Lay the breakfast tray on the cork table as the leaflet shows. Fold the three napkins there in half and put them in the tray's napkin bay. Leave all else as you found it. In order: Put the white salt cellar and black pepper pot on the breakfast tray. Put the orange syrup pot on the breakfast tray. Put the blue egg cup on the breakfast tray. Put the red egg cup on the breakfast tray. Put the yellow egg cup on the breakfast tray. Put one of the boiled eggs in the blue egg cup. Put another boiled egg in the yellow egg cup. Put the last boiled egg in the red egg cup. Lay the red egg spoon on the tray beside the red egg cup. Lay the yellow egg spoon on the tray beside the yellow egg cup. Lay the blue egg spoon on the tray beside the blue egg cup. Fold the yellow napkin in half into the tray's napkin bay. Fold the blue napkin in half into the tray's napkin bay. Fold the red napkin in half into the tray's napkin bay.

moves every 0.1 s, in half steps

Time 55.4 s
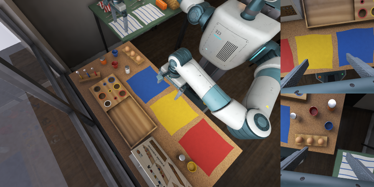C565 R468660467500600500436500577128e528593527 L544663337500600500436500577128e602613277

R503498500 L503498500
hold
R504500502
R507504502
R508510504499500498500
R508514504496498498500e498524507
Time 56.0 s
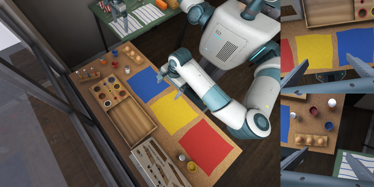C565 R468661468501600500436500577128e528593528 L544663337500600500436500577128e602613277

R510520503e497534510
R511526501495498496500e494542509
R513532500496496495500e490550507
R515538496495494494500e490554507
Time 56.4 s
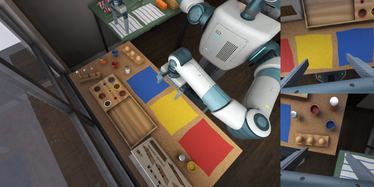C565 R469666468503600497435504576128e528599530 L544663337500600500436500577128e602613277

R517542492494494495500e490560507
R516546485494492495500e489566506
R517546477494490495500e480576497
R517550467492486493500e476576491
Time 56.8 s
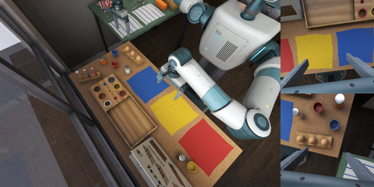C565 R471673466506600494432509572128e527608531 L544663337500600500436500577128e602613277

R516550458492484493500e472578486
R517548449494482495500e467576480
R517544439495480496500e467580473
R515540431495478496500e461574462 Le498502504
